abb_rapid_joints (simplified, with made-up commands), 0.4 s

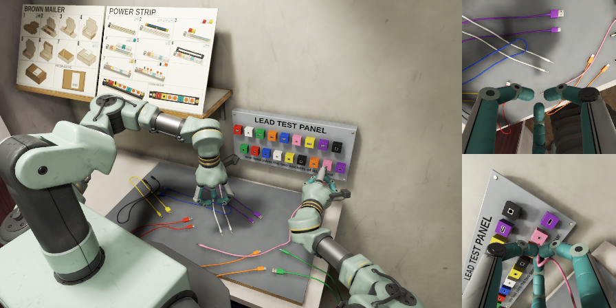R joints 65 34 -85 96 -12 -64 -63, 718 -125 175, 99 16 3, 3 0 -100, 2, tips 0 -9 133, 6 4 133, -9 5 133. L joints 105 31 -105 108 -109 95 -31, 464 121 142, 0 0 -100, 21 -98 0, 18, tips 0 17 132, 15 -8 133, -15 -9 133. Torso joints 325. Base. Camera -73 -357 799, 66 50 -56, 57 -82 -6
T_ROB_R: MoveAbsJ [65.0,33.9,-85.3,96.4,-11.8,-63.6,-63.1], v10, fine, tool0;
T_ROB_R: g_MoveTo 1.9;
T_ROB_R: Set_thumb [0.0,-8.9,133.2];
T_ROB_R: Set_index [6.3,4.2,132.7];
T_ROB_R: Set_middle [-9.1,4.9,133.1];
T_ROB_L: MoveAbsJ [104.8,30.8,-104.6,108.4,-109.0,95.3,-31.3], v10, fine, tool0;
T_ROB_L: g_MoveTo 18.2;
T_ROB_L: Set_thumb [0.0,16.9,132.0];
T_ROB_L: Set_index [14.8,-8.4,132.5];
T_ROB_L: Set_middle [-15.2,-8.6,132.9];
Set_torso [325.3];
Set_base [0.0,0.0,0.0];

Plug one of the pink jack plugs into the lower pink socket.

T_ROB_R: MoveAbsJ [63.8,29.0,-83.5,89.0,-15.2,-65.1,-60.5], v80, fine, tool0;
T_ROB_R: g_MoveTo 0.4;
T_ROB_R: Set_thumb [0.0,4.1,123.2];
T_ROB_R: Set_index [-9.2,-5.3,118.2];
T_ROB_R: Set_middle [7.4,-4.6,117.6];
T_ROB_L: Set_index [14.6,-8.7,132.5];
T_ROB_L: Set_middle [-14.8,-9.3,132.4];
